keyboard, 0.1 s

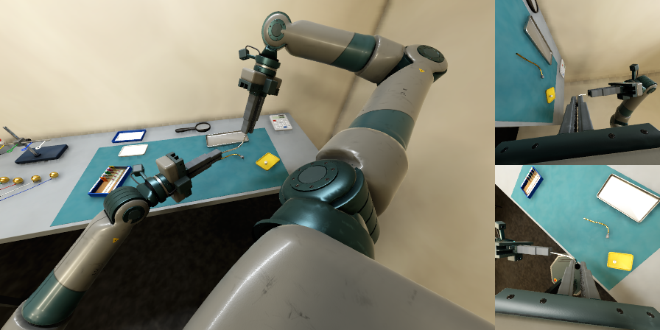R 0 310 473, -28 93 -23, 69 36 63, 13. L -95 353 394, 65 9 75, 4 -100 8, 4. Camera 530, 0 71 70, 100 0 0

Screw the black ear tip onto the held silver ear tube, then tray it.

R> j1 x3 L> x4
